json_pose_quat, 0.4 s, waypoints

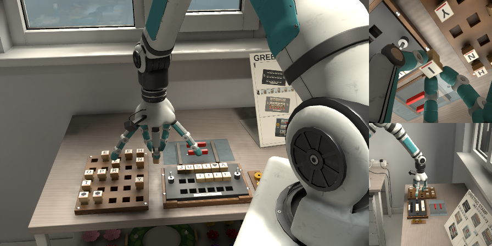R 482 -315 844, 0 0 -100, 48 -88 0, 23, tips 0 -19 147, 105 -34 135, 12 16 146, -11 17 146, -106 -34 135. Base. Camera 100 367 1350, 35 -80 -48, -92 -40 -1
{"arm": {"position": [0.482, -0.315, 0.844], "rotation": [0.001, -0.968, -0.250, -0.003], "gripper": 0.023, "thumb": [0.000, -0.019, 0.147], "index": [0.105, -0.034, 0.135], "middle": [0.012, 0.016, 0.146], "ring": [-0.011, 0.017, 0.146], "little": [-0.106, -0.034, 0.135]}, "base": [0.000, 0.000, 0.000]}

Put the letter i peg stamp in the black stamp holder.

{"arm": {"position": [0.398, -0.331, 0.833], "rotation": [0.001, -0.968, -0.250, 0.000], "gripper": 0.019, "thumb": [0.000, -0.016, 0.146], "index": [0.106, -0.035, 0.134], "middle": [0.011, 0.016, 0.146], "ring": [-0.011, 0.015, 0.146], "little": [-0.105, -0.034, 0.135]}}
